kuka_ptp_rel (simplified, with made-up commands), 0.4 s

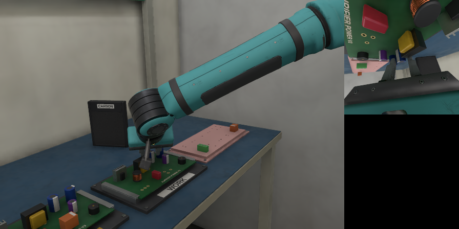R joints -20 11 104 -50 65 103, 778 97 57, 35 -61 -71, 87 50 0, 31. Camera 420 795 391, 36 -89 -28, -93 -37 -4

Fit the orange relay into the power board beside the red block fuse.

PTP_REL {A1 0.07, A2 -0.57, A3 -0.88, A4 0.48, A5 0.87, A6 -1.27}
GRIP(36.4)
